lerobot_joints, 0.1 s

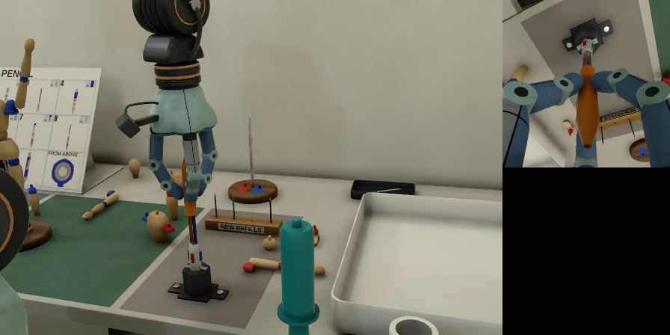R joints 8 -13 134 2 48 -62, 267 -41 928, 0 -1 -100, 60 80 -1, 10, tips 0 -12 146, 12 7 146, -12 7 146. Torso joints 160. Base. Camera -256 -511 1202, 78 54 -33, 56 -83 -4
{"j1.pos": 8.4, "j2.pos": -13.3, "j3.pos": 134.0, "j4.pos": 1.6, "j5.pos": 48.0, "j6.pos": -62.2, "grip.pos": 7, "thumb_x.pos": 0.0, "thumb_y.pos": -11.5, "thumb_z.pos": 146.1, "index_x.pos": 11.9, "index_y.pos": 7.0, "index_z.pos": 145.8, "middle_x.pos": -12.2, "middle_y.pos": 6.9, "middle_z.pos": 146.1, "t1.pos": 160.2, "forward.pos": 0.0, "left.pos": 0.0, "turn_left.pos": 0.0}

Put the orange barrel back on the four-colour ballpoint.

{"j1.pos": 8.3, "j2.pos": -10.0, "j3.pos": 136.4, "j4.pos": 1.8, "j5.pos": 42.3, "j6.pos": -62.3, "grip.pos": 0, "thumb_x.pos": 0.0, "thumb_y.pos": 4.3, "thumb_z.pos": 137.2, "index_x.pos": -7.7, "index_y.pos": -4.9, "index_z.pos": 133.1, "middle_x.pos": 8.8, "middle_y.pos": -5.0, "middle_z.pos": 132.1, "t1.pos": 160.2, "forward.pos": -0.1, "left.pos": 0.1, "turn_left.pos": 0.0}
